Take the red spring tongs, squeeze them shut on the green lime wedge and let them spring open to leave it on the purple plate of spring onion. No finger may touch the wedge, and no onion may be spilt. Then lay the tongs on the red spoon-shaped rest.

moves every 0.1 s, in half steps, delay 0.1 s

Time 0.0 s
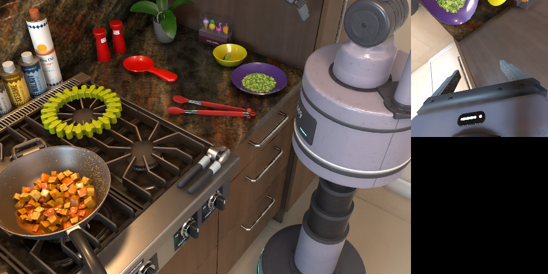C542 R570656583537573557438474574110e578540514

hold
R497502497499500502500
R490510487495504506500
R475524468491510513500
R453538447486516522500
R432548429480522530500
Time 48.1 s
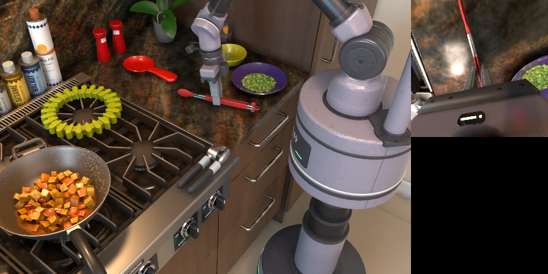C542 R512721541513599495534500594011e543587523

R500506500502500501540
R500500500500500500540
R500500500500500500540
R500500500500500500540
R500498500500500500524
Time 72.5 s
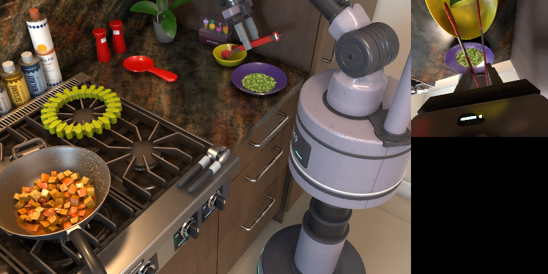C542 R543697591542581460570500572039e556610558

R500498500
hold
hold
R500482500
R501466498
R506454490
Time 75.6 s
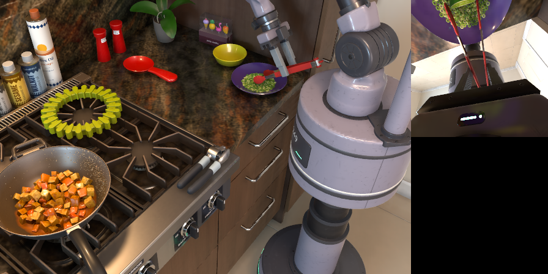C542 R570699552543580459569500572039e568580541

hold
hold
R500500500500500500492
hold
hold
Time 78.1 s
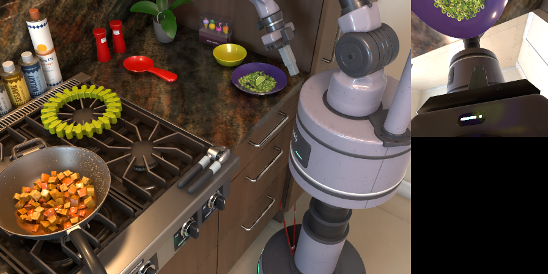C542 R574698548543580459569500572000e570577539

R500476500
R500470500
R500474500
R502484501
hold
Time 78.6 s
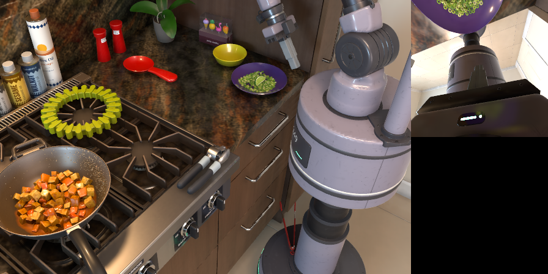C542 R574691548543581459569500572000e573574536

hold
hold
hold
R502510491499504504507
R503520484498510512508
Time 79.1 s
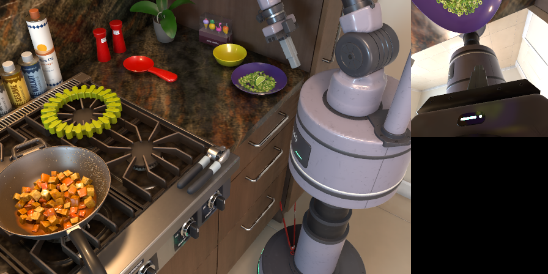C542 R574691548542581459570500572000e573574536

R504530477500516516500
R502536473502520520509
R502540473503524521500
R502538476505528522503
R504536480507532519500
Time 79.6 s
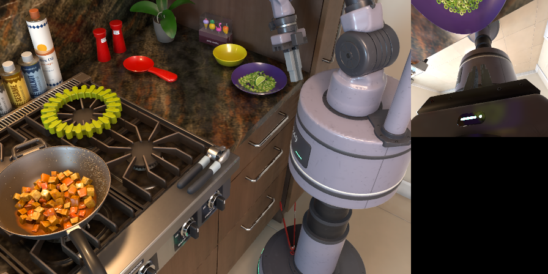C542 R575702541518587453582514556014e579573539

R506532487510532516503
R508530494512534513500
R511526499512534510504
R516524503512534508500
R519522508513534503503
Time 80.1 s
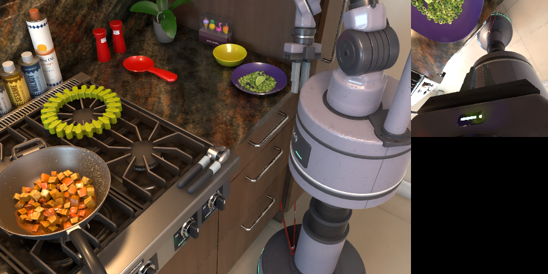C542 R577710539493592460594519529021e589572541

R522520514513534500500
R525518516511534499504
R530518520510534498500
R532518522508536496503
R534516521507536495500
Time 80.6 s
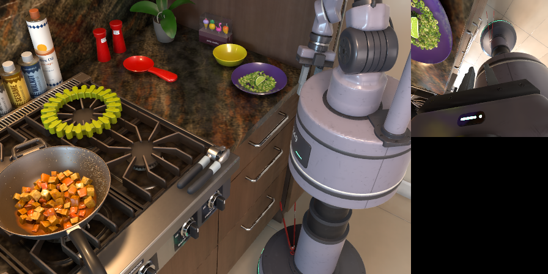C542 R585716544482595473598518498031e598573544

R537516518507536495504
R535516517504536495500
R535516517501536496503
R534516519501536496500
R534518519500536497504
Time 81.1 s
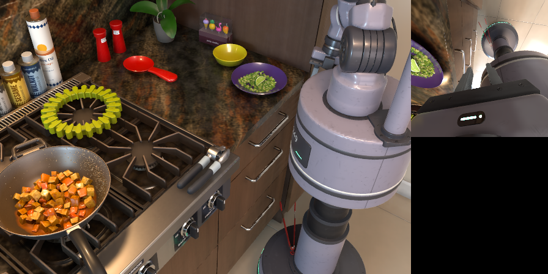C542 R594720549478596482593515467038e606575547

R537522521498536499500
R539528522498536499503
R545540525498534499500
R552554526497532500503
R556568527497526503500
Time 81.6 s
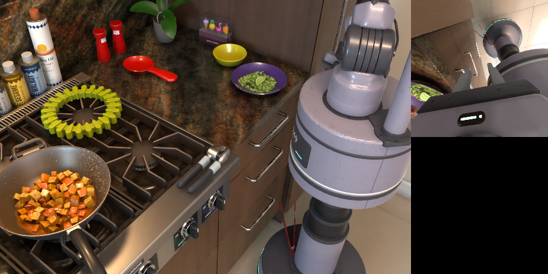C542 R606730556472595488575514435048e622586555

R555580525497518503504
R550588521500510503500
R543592521503502503503
R536594520506494502500
R528598519506490502504
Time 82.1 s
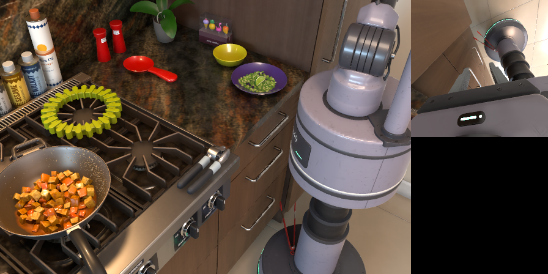C542 R618752561467594489569516429055e637606563

R521600515507488504500
R512602513509484502503
R504602508509480502500
R493602502509476505504
R482600493508474506500
